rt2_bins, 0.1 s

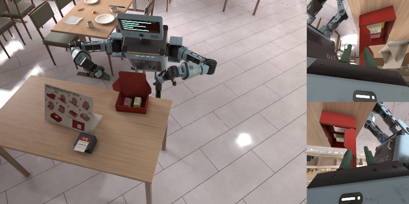R 385 -249 239, -21 59 -78, -89 -44 -9, 37. L 384 131 237, -22 -59 -77, 88 -46 11, 37. Base. Camera 1593 287 1410, -65 -10 -76, -14 99 0

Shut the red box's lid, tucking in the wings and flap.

0 125 125 121 145 136 109 173 125 130 121 111 137 146 173 128 128 128
